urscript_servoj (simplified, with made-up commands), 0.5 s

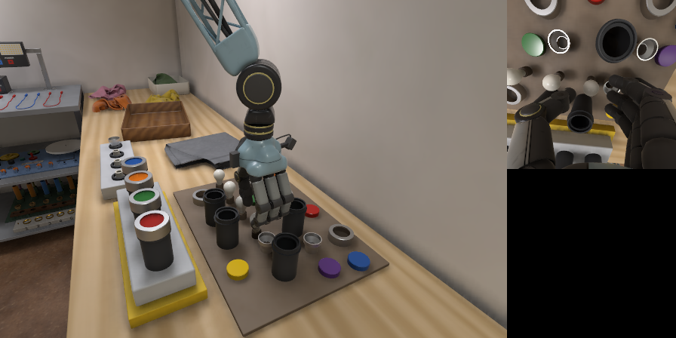R joints 33 46 -28 110 -141 -33 -127, 418 -509 898, 0 -1 -100, -77 -64 0, 55, tips 0 -40 176, 30 38 178, 0 38 178, -30 38 178. Torso joints 585. Camera -123 -554 1279, 88 9 -46, 11 -99 2
servoj([0.5778, 0.8081, -0.4876, 1.9221, -2.4651, -0.5699, -2.2139])
rq_move(162)
set_thumb([0.000, -0.040, 0.176])
set_index([0.030, 0.038, 0.178])
set_middle([0.000, 0.038, 0.178])
set_ring([-0.030, 0.038, 0.178])
set_torso([0.585])

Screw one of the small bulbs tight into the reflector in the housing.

servoj([0.5947, 0.8367, -0.4622, 1.9207, -2.4432, -0.5380, -2.2310])
rq_move(196)
set_thumb([0.000, -0.029, 0.176])
set_index([0.030, 0.027, 0.178])
set_middle([0.000, 0.027, 0.178])
set_ring([-0.030, 0.027, 0.178])
